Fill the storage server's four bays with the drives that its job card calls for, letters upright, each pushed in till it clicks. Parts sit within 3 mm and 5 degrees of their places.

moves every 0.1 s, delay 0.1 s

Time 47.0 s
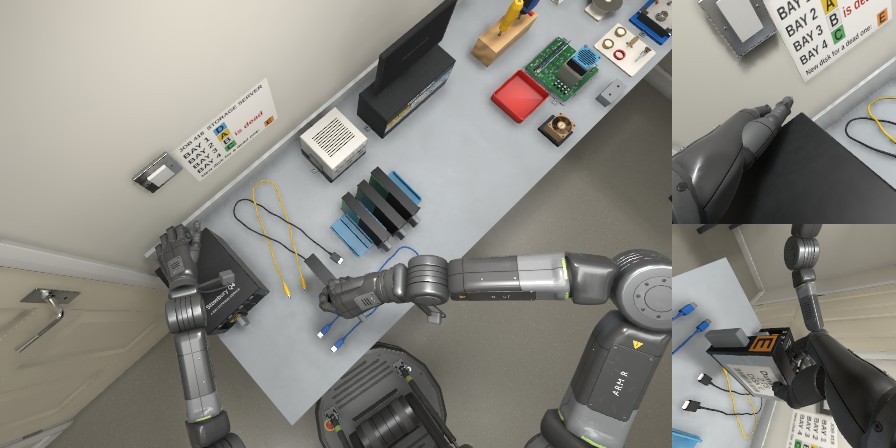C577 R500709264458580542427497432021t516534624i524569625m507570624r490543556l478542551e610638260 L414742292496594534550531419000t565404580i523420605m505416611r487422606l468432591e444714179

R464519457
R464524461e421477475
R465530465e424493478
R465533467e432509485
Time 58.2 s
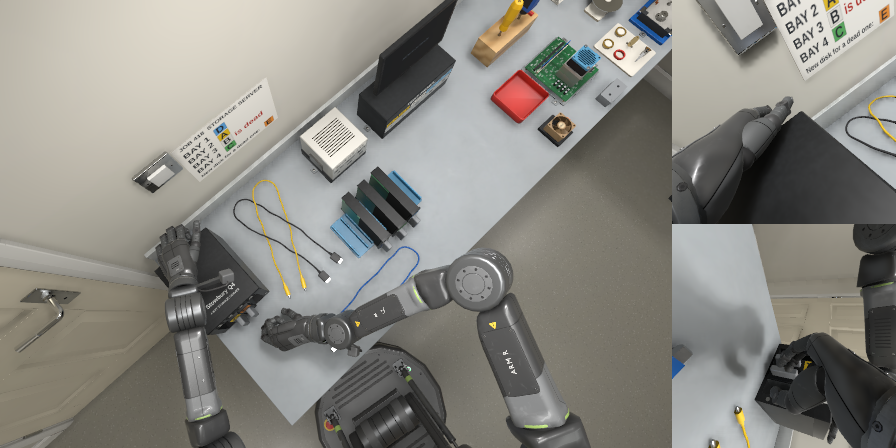C577 R468750249452571551427500432032t515524624i524570625m506571625r490540565l479539559e565667267 L414742292496594533550530419000t565404580i523422604m505416611r487422606l469435589e445713180

R547480529498501498500 Li500499500l499498501
R544483537498500498500
R542485542498500498500
R542485542498500498500
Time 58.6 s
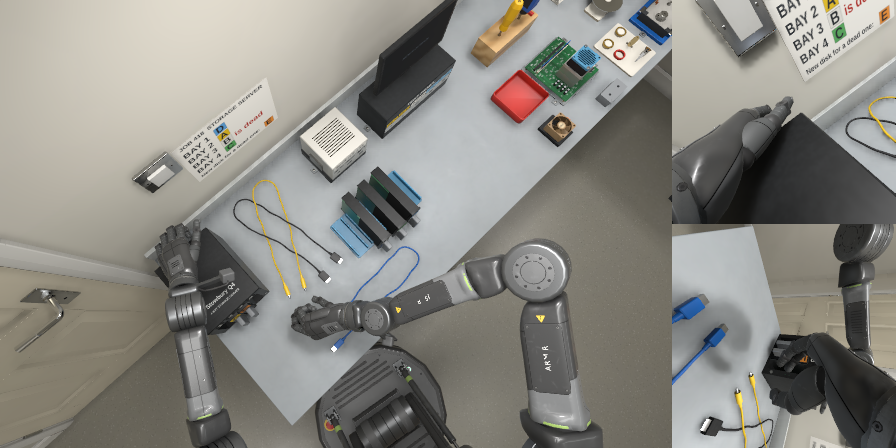C577 R487743258453573550427500432033t515523624i523571625m506571625r490540566l478539559e586659269 L414742293496594533550530419000t565404580i523420605m505416611r487422606l468432591e445713180

R541485541498501498500
R541485541498501498500
R541485542498501498500
R541485542498500498500
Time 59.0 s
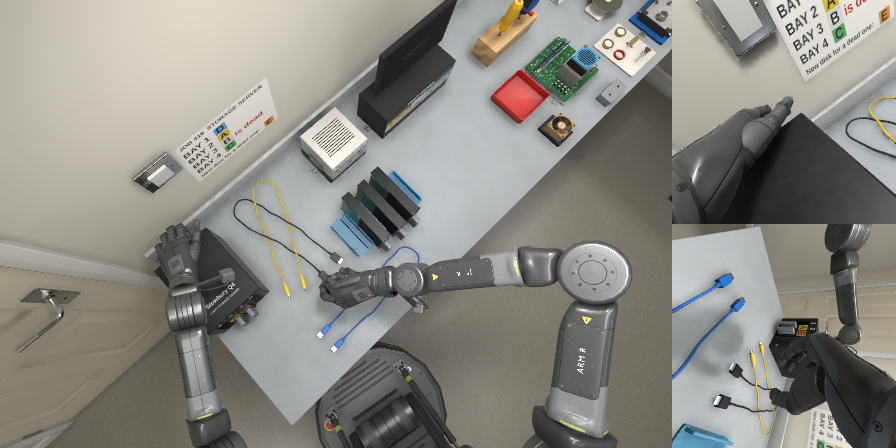C577 R503737275455575549426499433034t515523624i523571625m506571625r490540566l478539559e604653267 L414742293496594533550530419000t565404580i523420605m505416611r487422606l468431591e445713180

R541485541498500497500e530494490
R541485541e530501491
R540486541498501498500e528509493
R539487543498501498500e526514494
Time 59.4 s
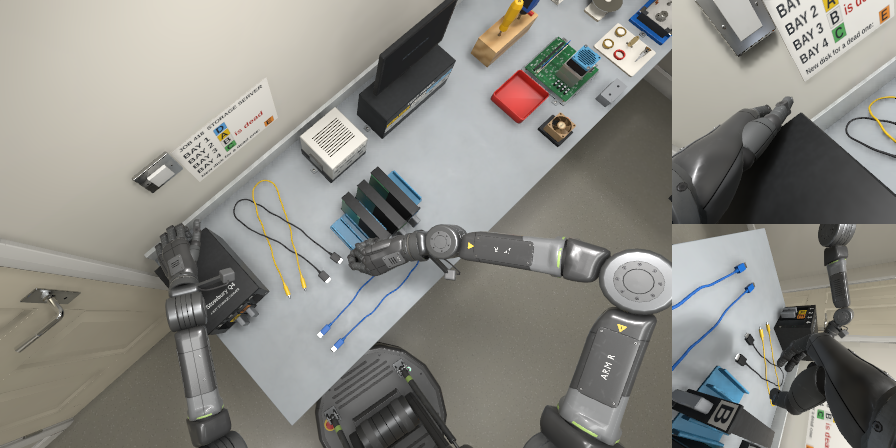C577 R520732292457577546426500432034t515523624i523571625m506571625r490540566l478539559e617651263 L414742293496594533550530419000t565404580i523420605m505416611r487422606l468431591e445713180

R538491544e520522498
R536496546499500498500e513526501
R531500545e505528504
R524504540e498527506
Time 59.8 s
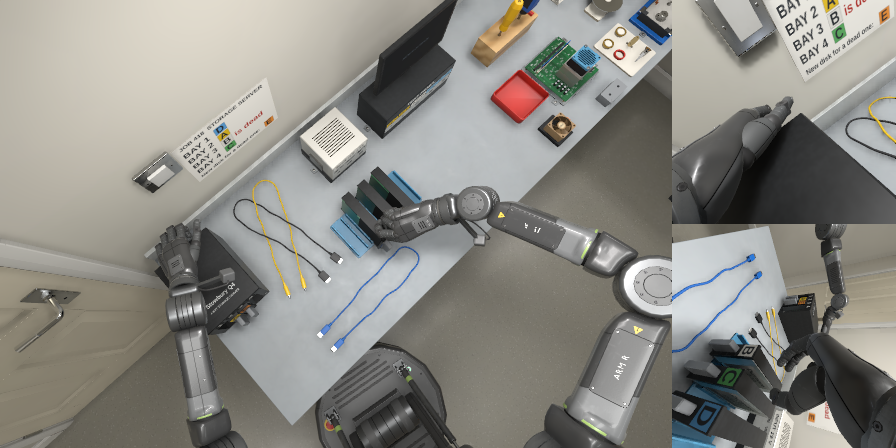C577 R536728310459579545426499433034t515523624i523571625m506571625r490540566l478539559e626659261 L414742293496594533550530419000t565404580i523420605m505416611r487422606l468431591e445713180

R516505531e493521507
R510504522e492515506
R504502510
hold
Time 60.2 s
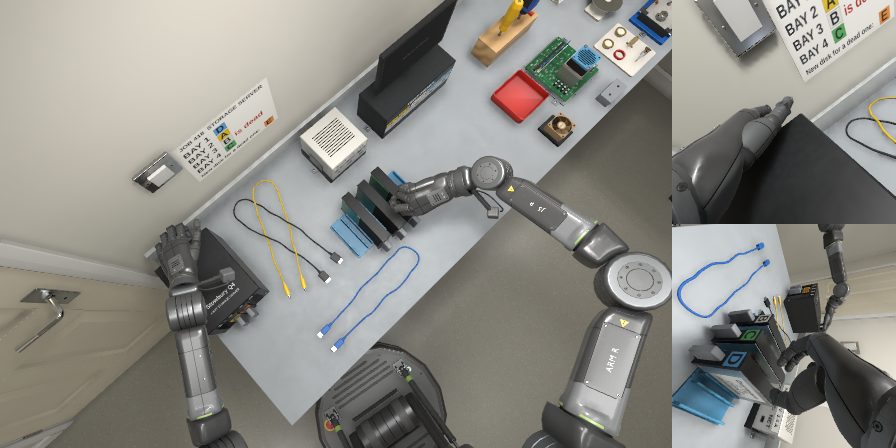C577 R544731324459580544426499433034t515523624i523571625m506571625r490540566l478539559e625668263 L414742293496594533550530419000t565404580i523420605m505416611r487422606l468431591e445713180

R500498499
hold
R500499499
hold
hold
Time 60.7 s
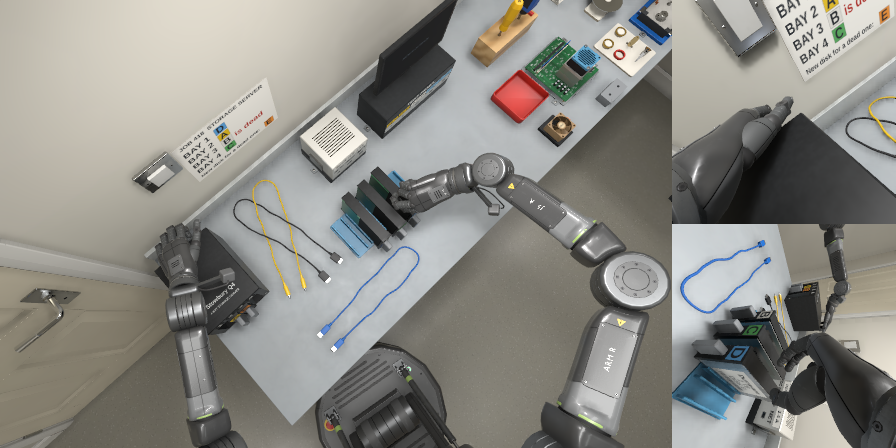C577 R544731325459580544426500433034t515523624i523571625m506571625r490540566l478539559e625668264 L414742293496594533550530419000t565404580i523420605m505416611r487422606l468431591e445713180

R498499498 L499499498
R498499497500500499500
R498499497
L499499498
hold
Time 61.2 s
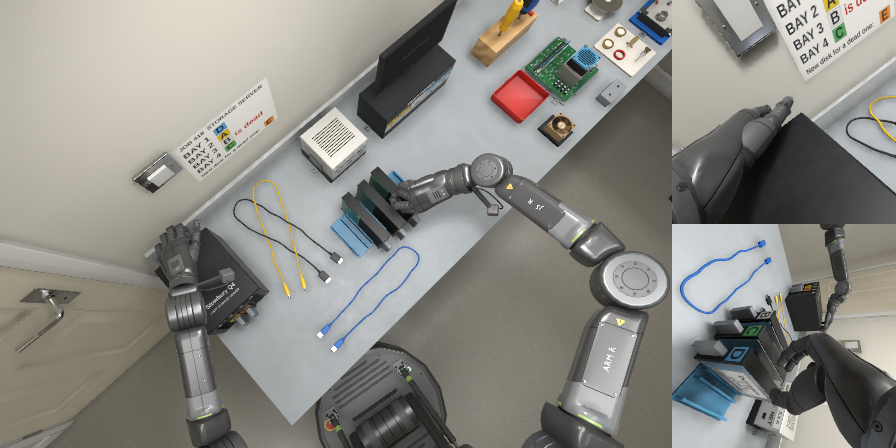C577 R544731325460580544426500433034t515523624i523571625m506571625r490540566l478539559e624668264 L414742293496594533550530419000t565404580i523420605m505416611r487422606l468431591e445713180

hold
R498506502499500502500
R495513504498500503500
R493518505498500503500
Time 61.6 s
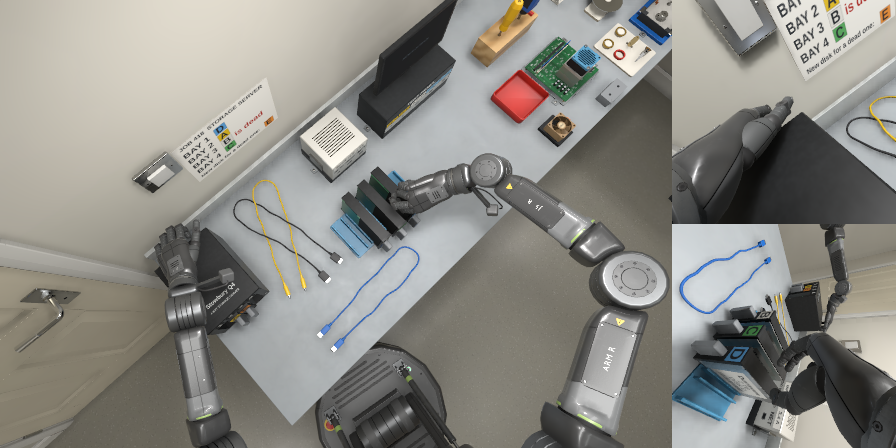C577 R543732325459580544426499433034t515523624i523571625m506571625r490540566l478539559e624669264 L413742292496594533550530419000t565404580i523420605m505416611r487422606l468431591e445713180

R494516505498500503500
R498513504
R501509504
R502507503 L500499498
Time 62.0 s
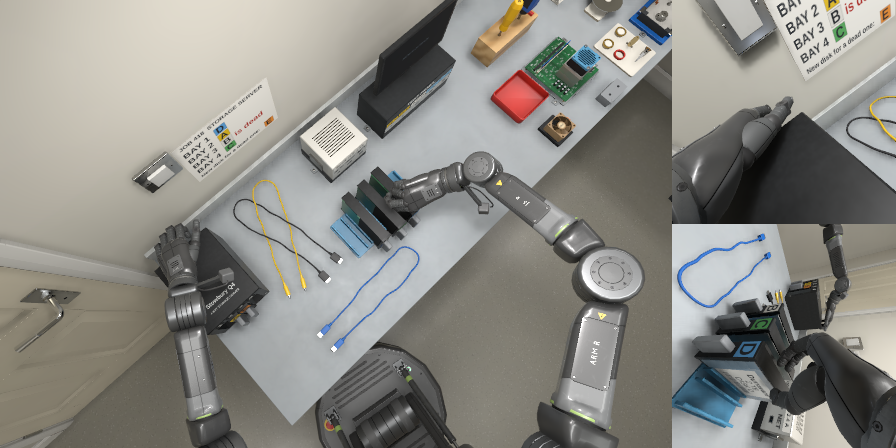C577 R541739328456580541426494433034t515523624i523571625m506571625r490540566l478539559e619674266 L413742293496594533550530419000t565404580i523420605m505416611r487422606l468431591e445713180

R503508502
R502508501
R501508500
R500505499m501499500
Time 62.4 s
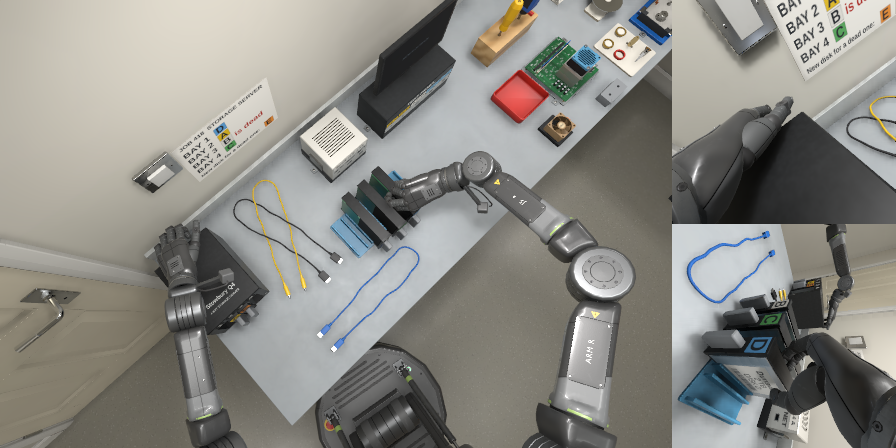C577 R542743329456580542426494433034t515523624i523572625m506572625r490540566l478539559e618676267 L413742292496594533550530419000t565404580i523420605m505416611r487422606l468431591e445713180

hold
hold
hold
R498499498t500505500i500495500
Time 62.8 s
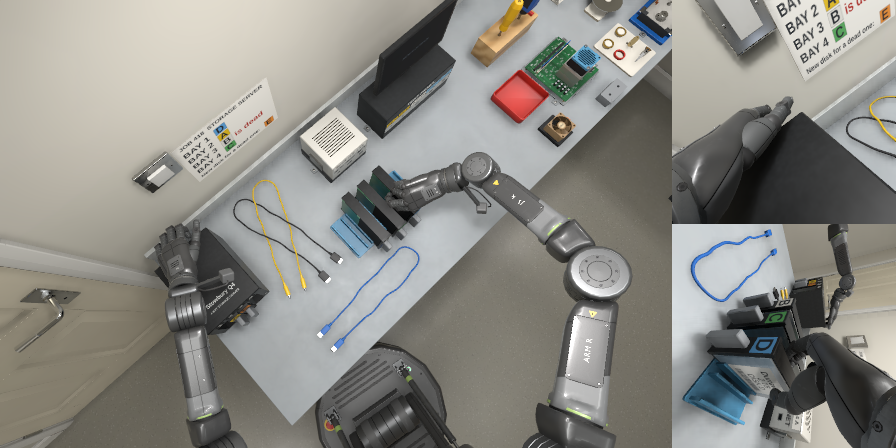C577 R542744329456580542426494433034t515523624i523572625m506571625r490540566l478539559e617677267 L414742293496594533550530419000t565404580i523420605m505416611r487422606l468431591e445713180

R497499498
R497499499i500498500
R498499499t500504500i500501500
Rt500504500
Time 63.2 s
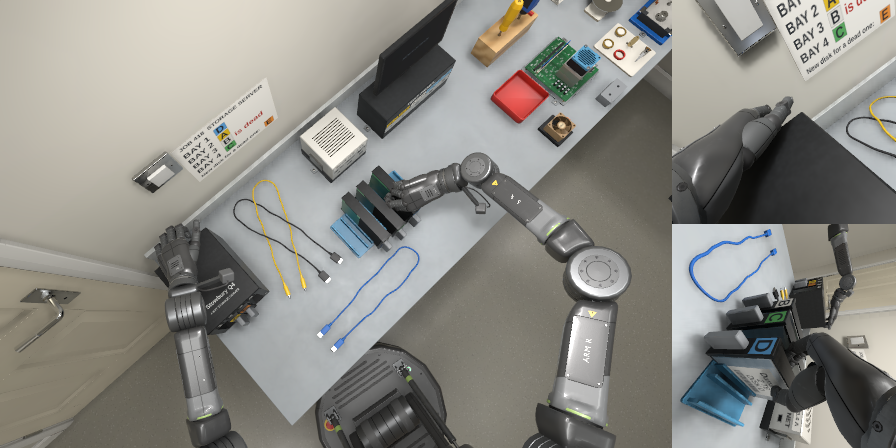C577 R542744329456580542426494433028t515527624i524569626m507570625r490540566l478539559e617677267 L414742292496594533550530419000t565404580i523420605m505416611r487422606l468431591e445713180

hold
Rt500503500
Rt500503500
Rt500499500i500499500m499499500
Rt501508497i499494498m499494498r500500499l501500499
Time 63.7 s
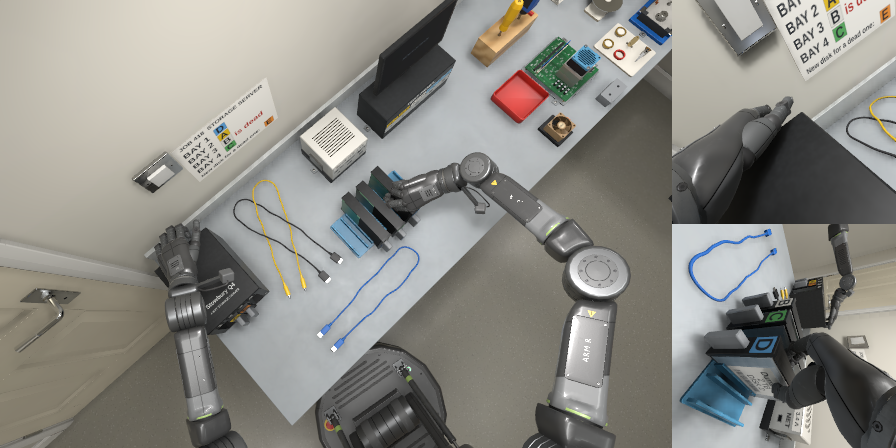C577 R541744329456580542426494433025t515531625i524571626m507571626r490540566l478539559e617677267 L414742293496594533550530419000t565404580i523420605m505416611r487422606l468431591e445713180

Rt502518493i499489497m499490496r500500497l501501498
Rt503526490i499486496m500487495l501500497
Rr500500497l501500497
Rt502524491r500500497l500500498
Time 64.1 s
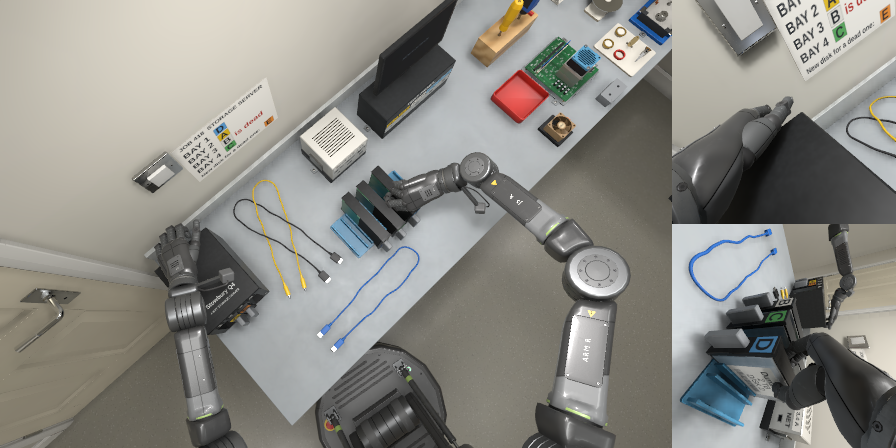C577 R541744329456580542426494433021t516533624i524569625m506569625r490540563l479539557e617677267 L413742293496594533550530419000t565404580i523420605m505416611r487422606l468431591e445713180

Ri498487497r500500497l500500498
R499497498r500500497l500500498
hold
Rm499489496r500501497l500501498
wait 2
R499489497502500498500t501517494i499491498m500492498r499501499l500501499 L496499495
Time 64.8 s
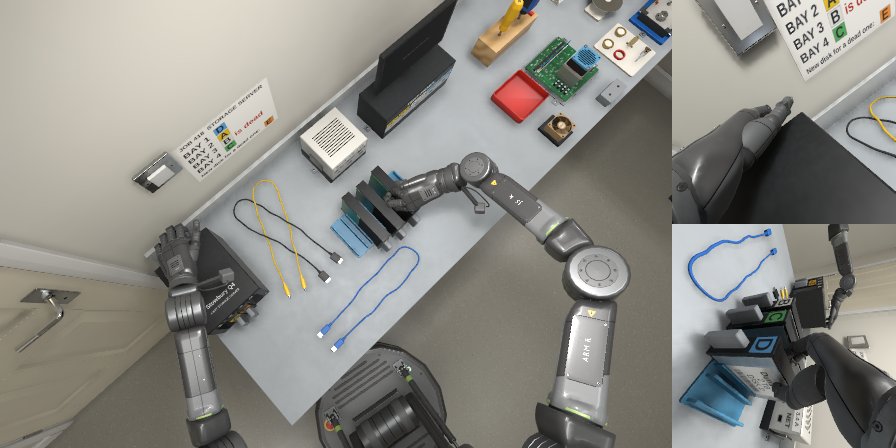C577 R541744329456580542426494433021t516533624i524568625m506569625r491541557l479540552e617677267 L413742293496594533550530419000t565404580i523420605m505416611r487422606l468431591e445713180

R498481497503500497500l500501499 L493499491
R498470496503501497500t500518494r499501499 L491498489
R500462495t500521492i498489497m499491496r500501499l500501499 L491498488
R502452495t500523491i498488497m499489496r500502499 L490498489
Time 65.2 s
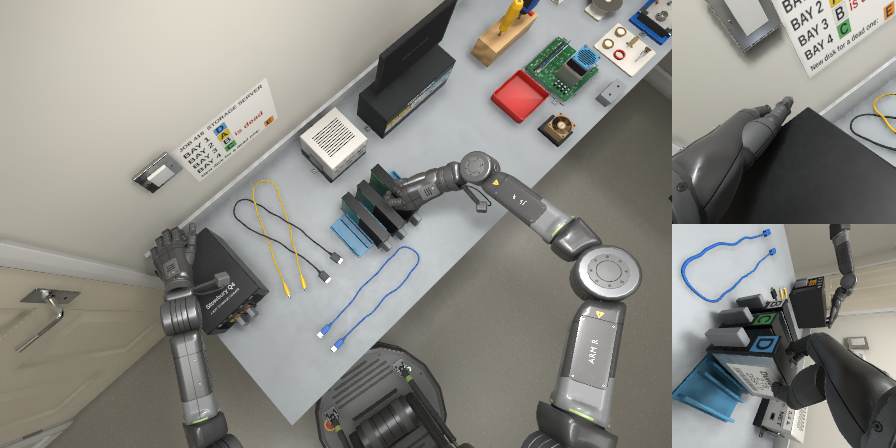C577 R541737328459580544426499433022t516533624i524569625m507569625r490542556l478541551e618673267 L411742290496594533550530419000t565404580i523420605m505416611r487422606l468431591e443714178

R502446493501500500500t500524490i498487496e509474494 L491499489
R497443485t500525490i498486496m499488496e511472492 L491499490
R491448475500499500500e511474491 L490499489
R481464462e511484492 L491499490
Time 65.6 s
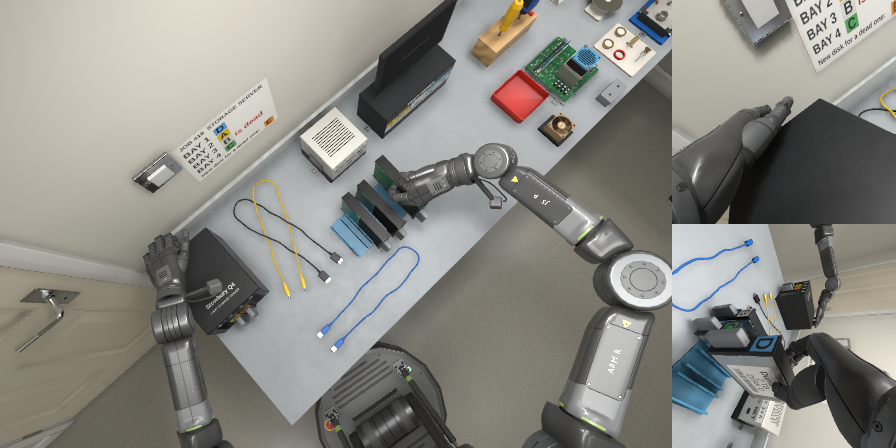C577 R541718325460580545425500433021t516533624i524569625m506569625r490543556l478542551e623663264 L407742287496594533550530419000t565404580i523420605m505416611r487422606l468431591e441714175

R474481453e511492493 L492499491
R469497448499500501500 L495499494
R468503448
R468508448
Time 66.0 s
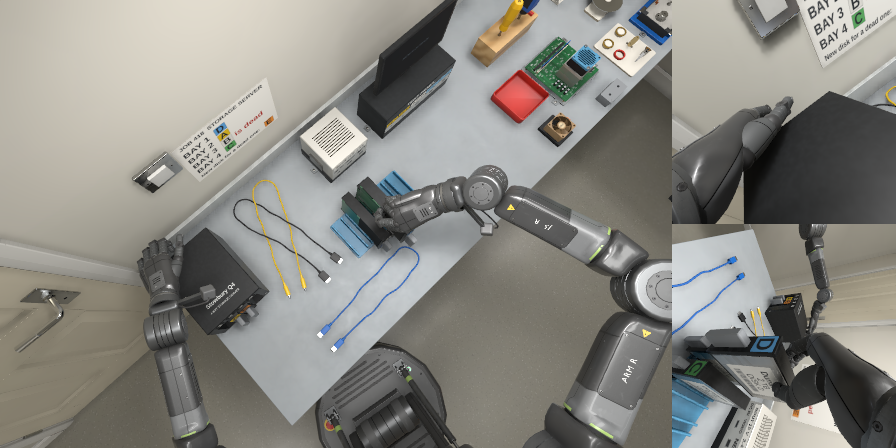C577 R530712307459580544426499433021t516533624i523568625m506569625r490543556l478542551e628659261 L404742284496594533550530419000t565404580i523420605m505416611r487422606l468431591e439715173

R468508448e492496503
R468509447500499501500
R467508447
R468508447499499501500e470475504
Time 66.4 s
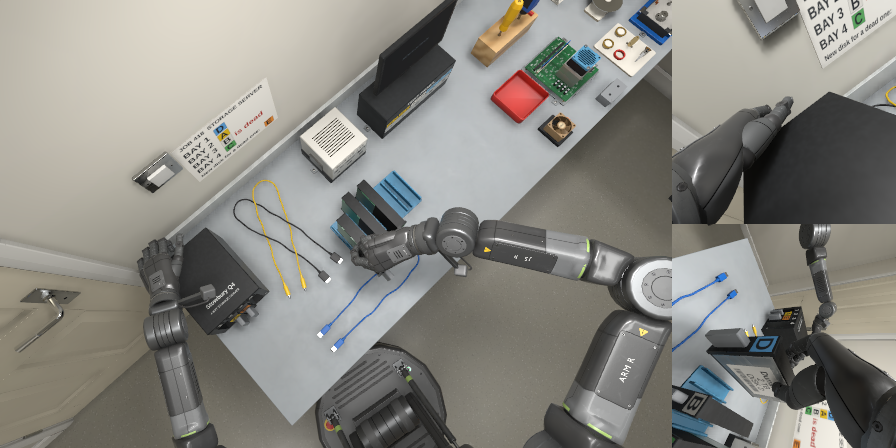C577 R517717287458580544426498433021t516533624i523569625m506569625r490543556l478542551e625656261 L404742284496594533550530419000t565404580i523420605m505416611r487422606l468431591e440714173

R467507447
R468508447
R468508448500500501500
R469508449
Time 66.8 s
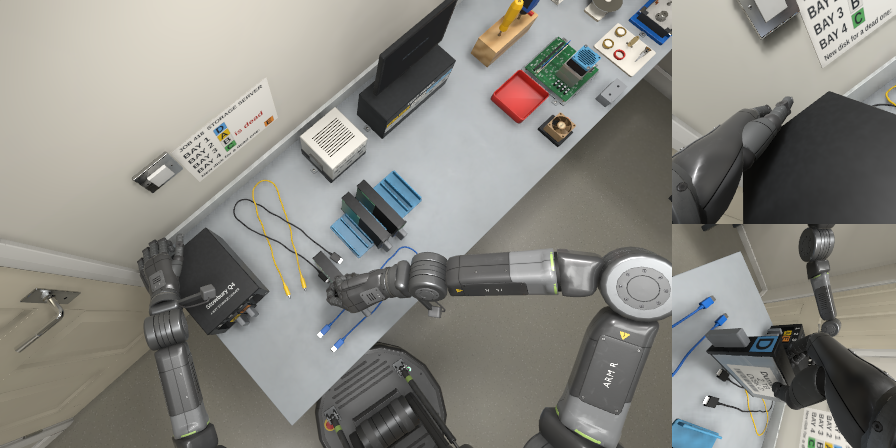C577 R504721267458580543427498432021t516533624i523568625m506569625r490543556l478542551e610643262 L404742284496594533550530419000t565404580i523420605m505416611r487422606l468431591e440715173

R469508450e433470485
R468508452500500501500e435481483
R466509452e434488480
R463510453499499501500
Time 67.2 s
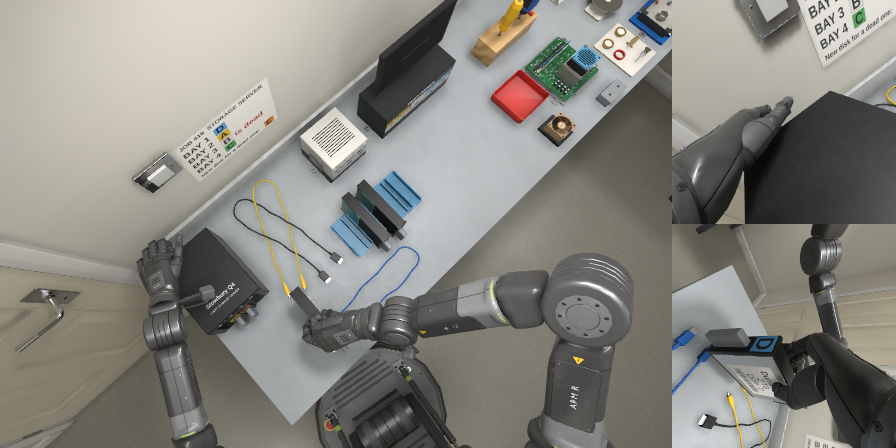C577 R491726248458580543426497432021t516533624i523568625m506569625r490543556l478542551e582629256 L404742284496594533550530419000t565404580i523420605m505416611r487422606l468431591e440714173

R461510454e443505482
R459510457e448513484
R458511460e452518486
R458512467t500524490e457525489
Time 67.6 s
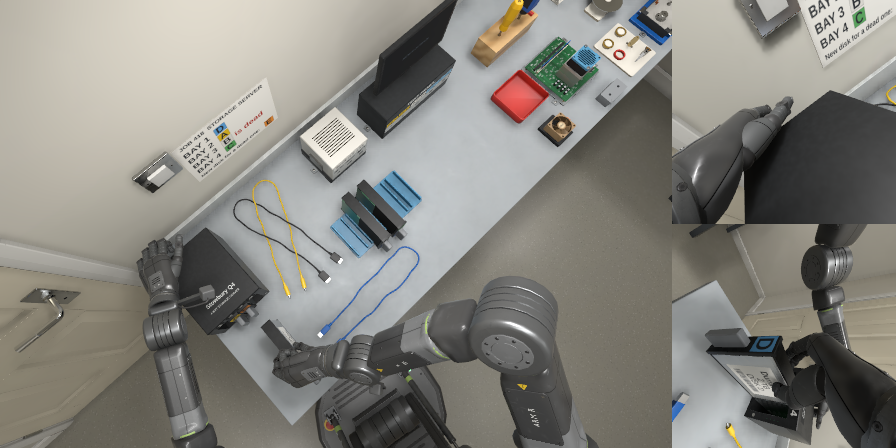C577 R474731230457580542427497432021t516533624i523568625m506569625r490543556l478542551e558630248 L404742284496594533550530419000t565404580i523420605m505416611r487422606l468431591e440715173

R458513475e464529493
R464513491e476533502
R470512505e486532508
R481509513e495526511
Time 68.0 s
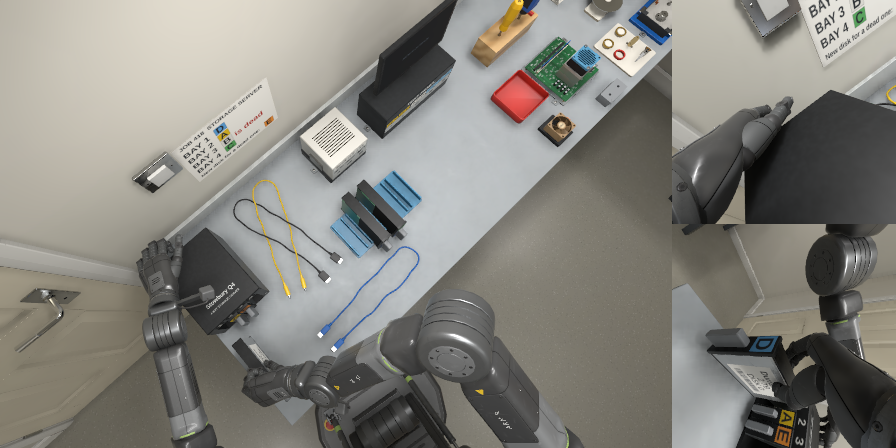C577 R458738222457580542427497432021t515533624i523568625m506569625r490543556l478542551e543640245 L404742284496594533550530419000t565404580i523420605m505416611r487422606l468431591e440715173

R489505512
R495501508
R498499504
Re501505503
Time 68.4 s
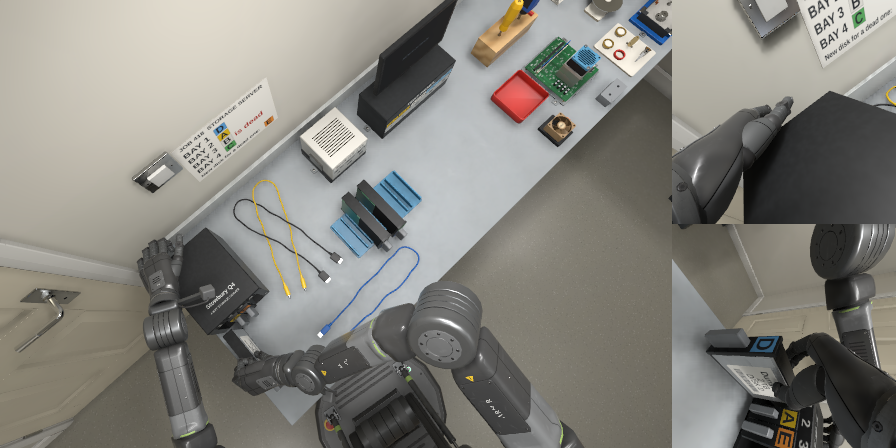C577 R453741227457580542427496432021t515533624i523568625m506569625r490543556l478542551e541647248 L404742284496594533550530419000t565404580i523420605m505416611r487422606l468431591e440714173

hold
hold
hold
hold
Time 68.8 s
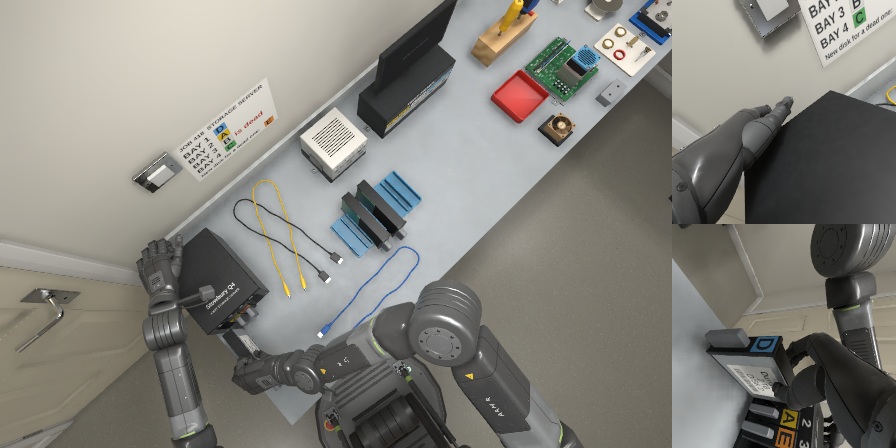C577 R452741227457580542427496432021t515533624i523568625m506569625r490543556l478542551e542649249 L404742284496594533550530419000t565404580i523420605m505416611r487422606l468431591e440715173

hold
L502498499
R503497500 L503498499
hold
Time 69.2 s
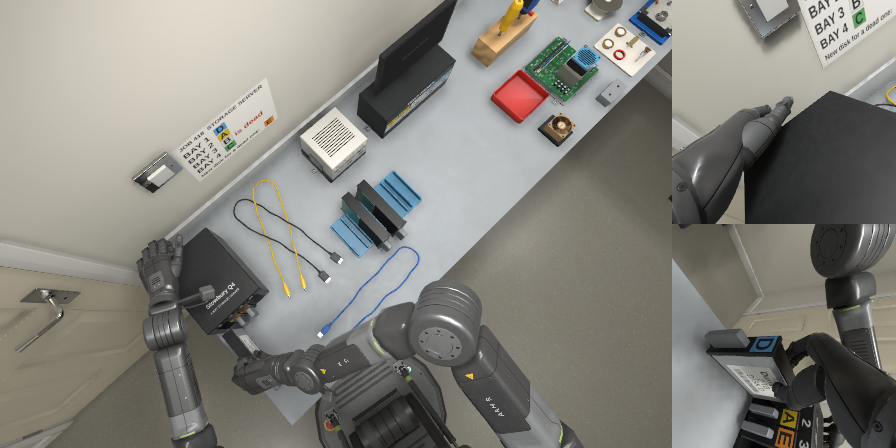C577 R452741227457580542427496432021t515533624i523568625m506569625r490543556l478542551e542649249 L404742284496594533550530419000t565404580i523420605m505416611r487422606l468431591e440715173

Rt499524491m500487495 L503498500
R502497500 L502498500
hold
hold
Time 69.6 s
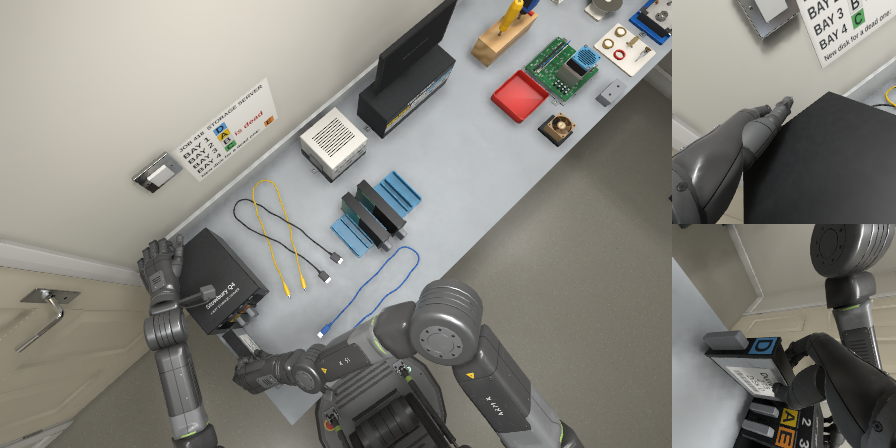C577 R453741227457580542427496432021t514532624i523568625m507569625r490543556l478542551e542649249 L405742284496594533550530419000t565404580i523420605m505416611r487422606l468431591e440715173

R501497500
R500498501500500501500
R499498503500501502500
R498499504
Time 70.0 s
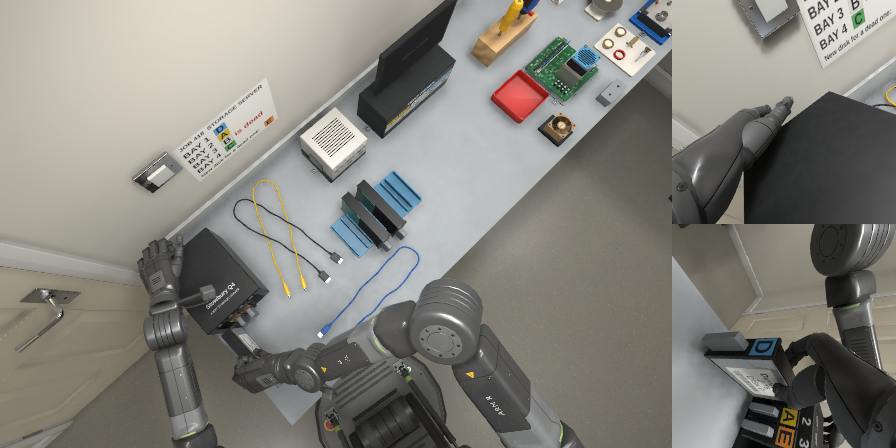C577 R452741228456580542427496432021t514532624i523568625m507569625r490543556l478542551e542649249 L404742284496594533550530419000t565404580i523420605m505416611r487422606l468431591e440715173

R498498504e502511506
R498499504500500501500e502511506
R498498504
R498497504500500501500t501525490
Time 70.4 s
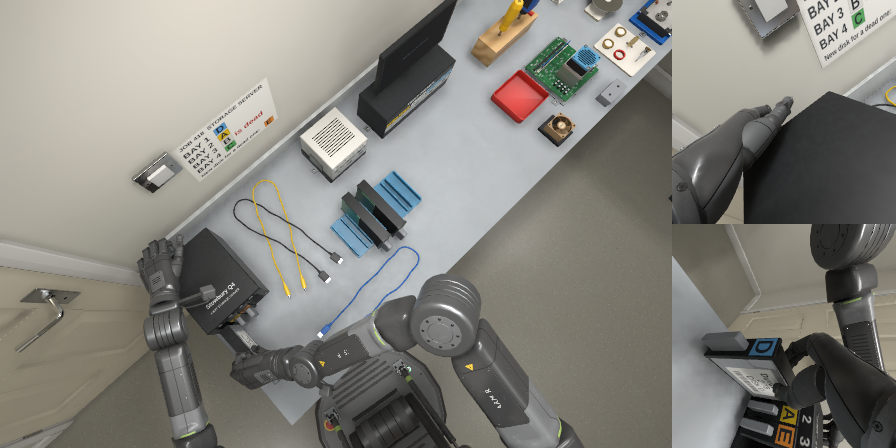C577 R451742230456579542426495433021t514532624i523568625m507569625r490543556l478542551e543653251 L404742284496594533550530419000t565404580i523420605m505416611r487422606l468431591e440715173

R498497503
R498497503
R497497504
R497497504e501506503
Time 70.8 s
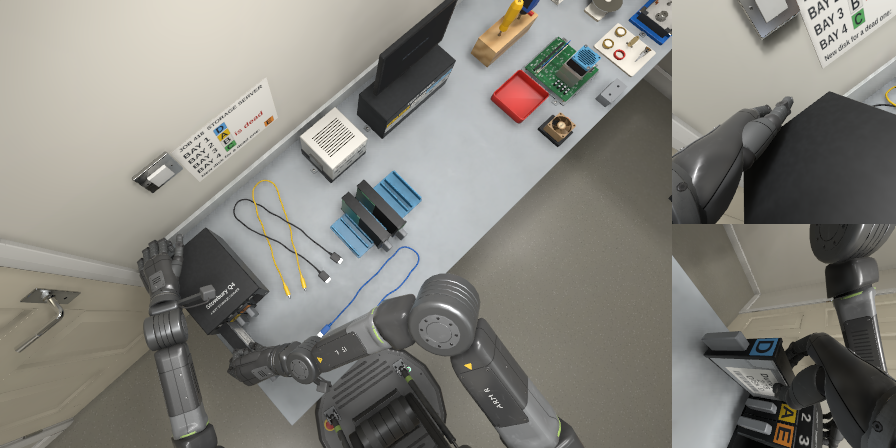C577 R449742231455579542426494432021t514532624i523568625m507569625r490543556l478542551e543653252 L404742284496594533550530419000t565404580i523420605m505416611r487422606l468431591e440715173

R497497504e502507504
R498497504e501504502
R498497504
R497497504
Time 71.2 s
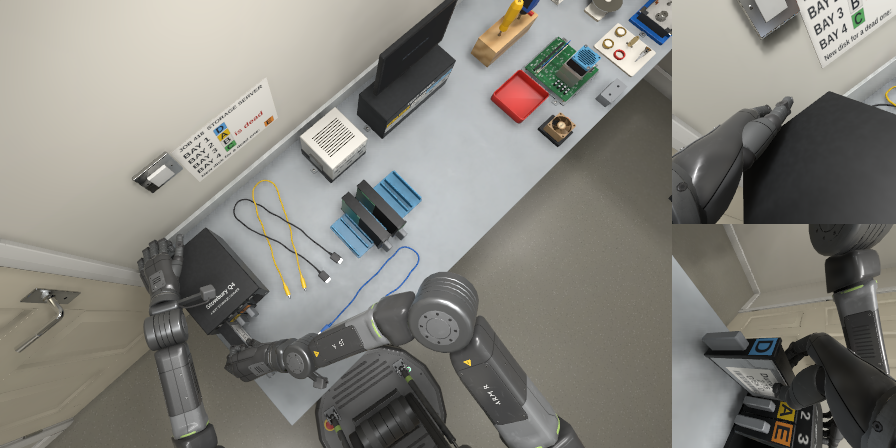C577 R447742233455579542426494433021t514532624i523568625m507569625r490543556l478542551e543655253 L405742284496594533550530419000t565404580i523420605m505416611r487422606l468431591e440715173

R497497504
R498497503t502525490
R498497504
R498497504
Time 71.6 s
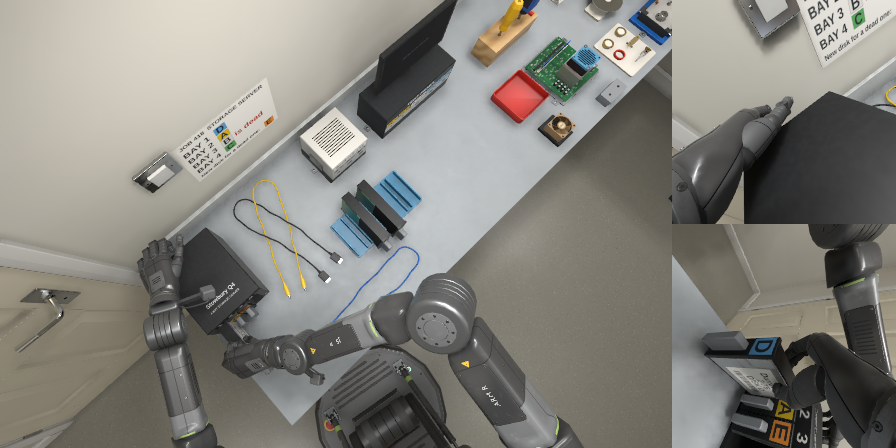C577 R446742235455579542426494432021t515532624i523568625m507569625r490543556l478542551e543656252 L404742284496594533550530419000t565404580i523420605m505416611r487422606l468431591e440715173

R498497504e499507502
R498497503e499507502
R497497504e499505501
R498497504e497503499
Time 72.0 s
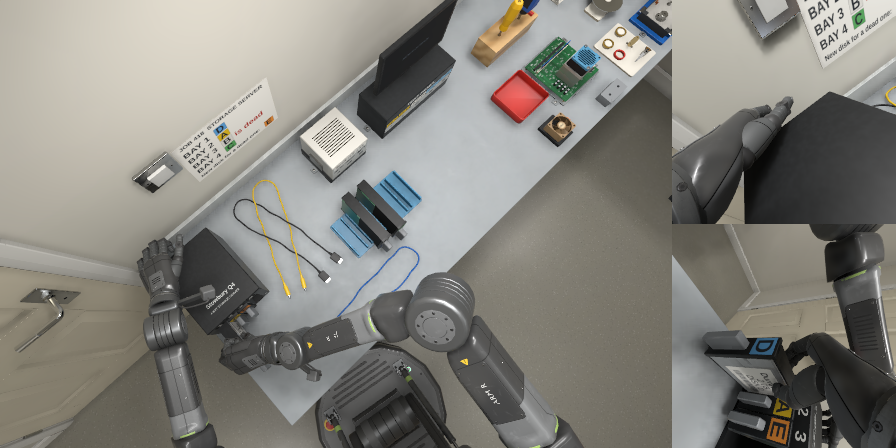C577 R444742237456579542426494433021t515532624i523568625m507569625r490543556l478542551e543657253 L404742284496594533550530419000t565404580i523420605m505416611r487422606l468431591e440715173

R497497504e497501498
R498497504
R498497503
R498497504
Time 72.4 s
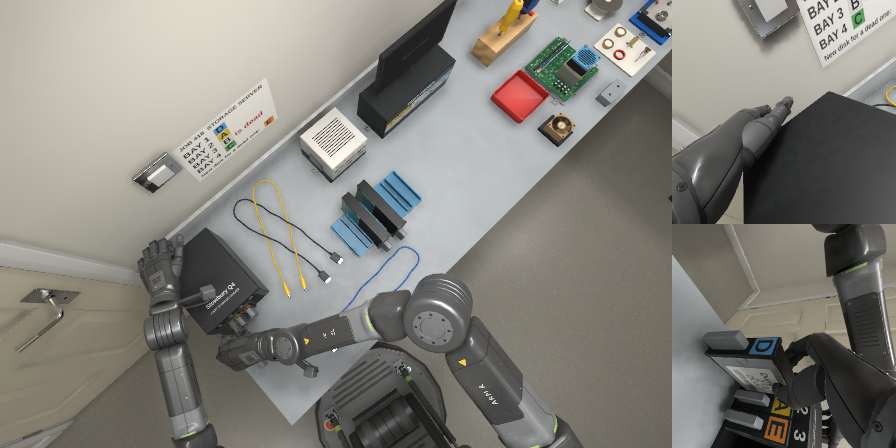C577 R442742239455579542427494432021t515532624i523568625m507569625r490543556l478542551e542658252 L404742284496594533550530419000t565404580i523420605m505416611r487422606l468431591e440715173

R497497504
R499497503
hold
hold
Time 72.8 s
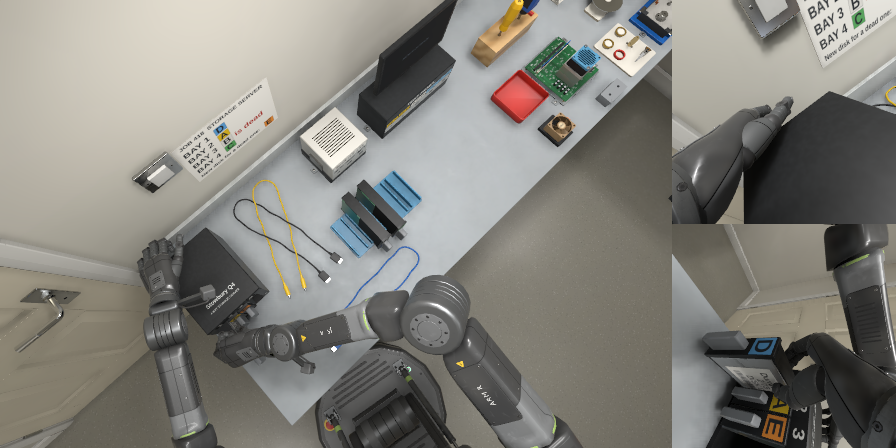C577 R441742240455579542426494432021t515532624i523568625m507569625r490543556l478542551e541658252 L404742284496594533550530419000t565404580i523420605m505416611r487422606l468431591e440715173

Rt502524491i499488497
R500498499t501512497i499494499m499494498
Rt499500500i499500500m500500501
R499498500t499499500i500501500m500501500e500504501
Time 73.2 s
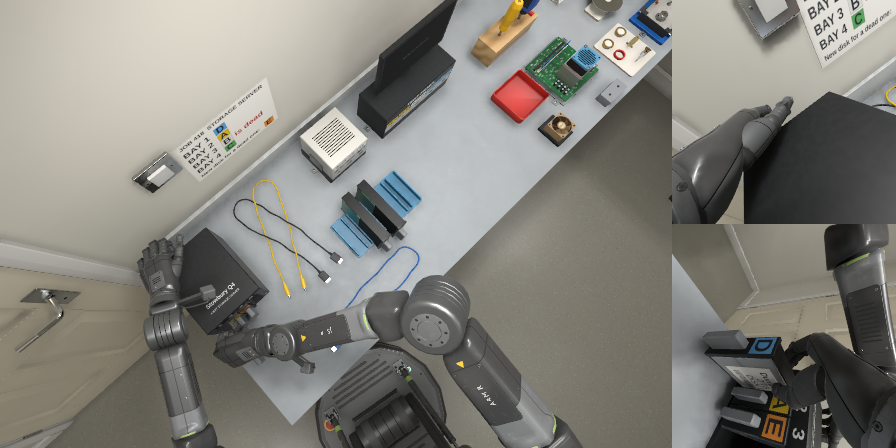C577 R440742240455579542426494432022t516532624i524568626m507569625r490543556l478542551e541658252 L405742284496594533550530419000t565404580i523420605m505416611r487422606l468431591e440715173

Rt499499500i500501500m500502500
R499500501t500499499i500502499m500502499
R499500499t500497500i500503500m500503500
R505499492t500489500i500507500m500506500r500499502l500499501
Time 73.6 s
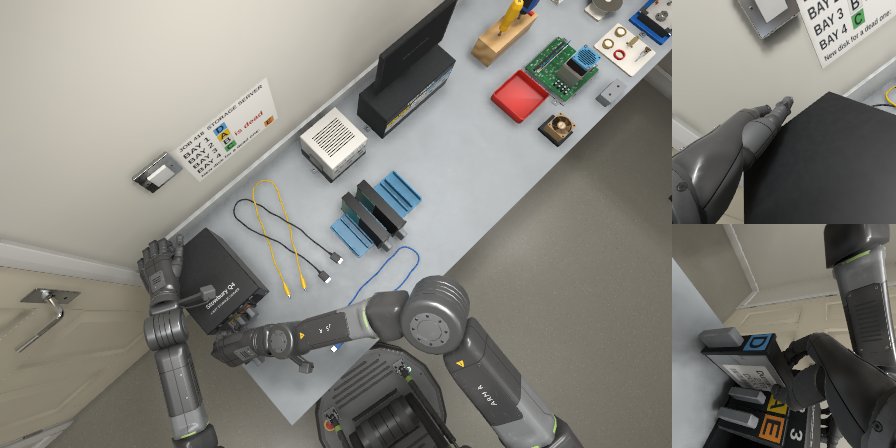C577 R440742241455579542426494433027t515529624i523570625m507571625r490543556l478542551e541659252 L405742284496594533550530419000t565404580i523420605m505416611r487422606l468431591e440714173

R514498485t500488500i500505500m500504500r500498506l501498505e510505509
R523498476t500492500i500501500m499501500r500498504l500498504e515507513
R531498471t500498500i500499500r500497504l501499506e517507514
R534500468501500501500t500501500r500498504e516509513
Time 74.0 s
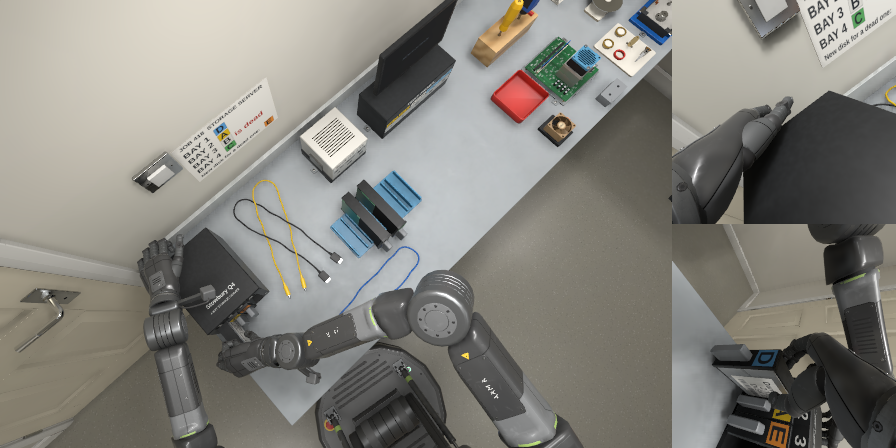C577 R445742234455579542426494433042t515518624i524575625m506575625r490541560l478540555e544661254 L405742284496594533550530419000t565404580i523420605m505416611r487422606l468431591e440715173

R536504470503500501500l501499504
R536513473506500502500l500500502
R534517479508500503500r500501502l500500501
R530522486508500503500e514538511
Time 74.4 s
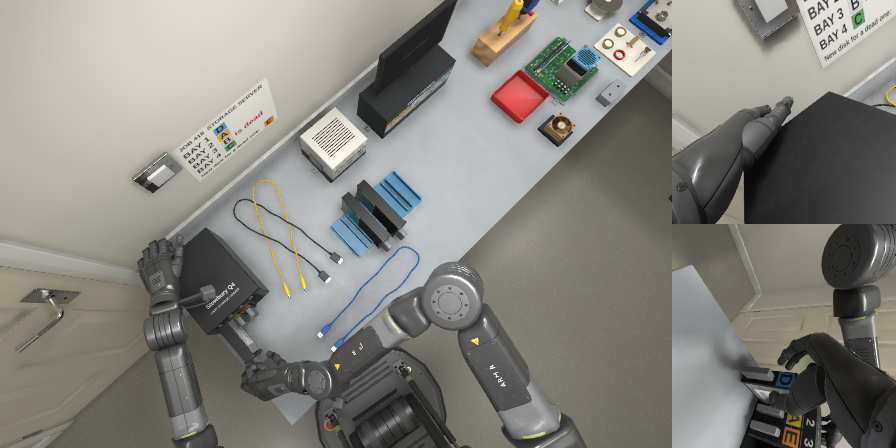C577 R459745223454575546426497432041t515519624i524574625m506575626r490539564l478539559e550666260 L405742284496594533550530419000t565404580i523420605m505416611r487422606l468431591e440714173

R523523494506500502500e516545509
R510520504504500501500e515538507
R498513512e507521502
R490504514
